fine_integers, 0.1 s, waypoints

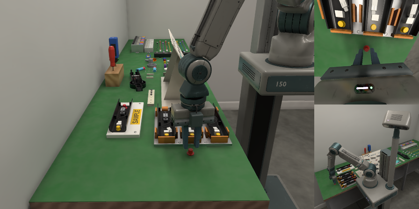R 355 -380 40, 0 0 -100, -19 98 0, 22. Base. Camera 995 -457 446, -91 -3 -40, -2 100 -1
35469,-37984,4017,2965,-31243,-19,2234,0,0,0

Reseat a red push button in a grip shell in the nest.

35469,-37984,2017,3024,-31204,65,2234,5,-1,-8
